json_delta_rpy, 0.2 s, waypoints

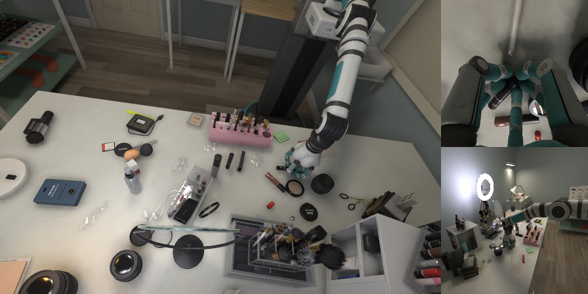R 769 -185 12, 0 0 -100, 96 -30 0, 19, tips 0 -19 143, 15 -5 142, 9 12 142, -8 17 143, -18 -9 143. Base. Camera 1195 -550 661, -60 8 -80, -6 99 14

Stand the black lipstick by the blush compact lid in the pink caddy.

{"arm": {"position": {"x": 0.1, "y": 0.0, "z": 16.7}, "grip": 0.10, "index": {"index_x": -0.5, "index_y": 0.2, "index_z": -0.6}, "middle": {"middle_x": -0.4, "middle_y": -0.3, "middle_z": -0.3}, "ring": {"ring_x": -0.4, "ring_y": -5.8, "ring_z": -2.1}, "little": {"little_x": 3.6, "little_y": 5.0, "little_z": -2.7}}, "base": {"forward": 0.1, "left": -0.2, "turn_left": 0.0}}
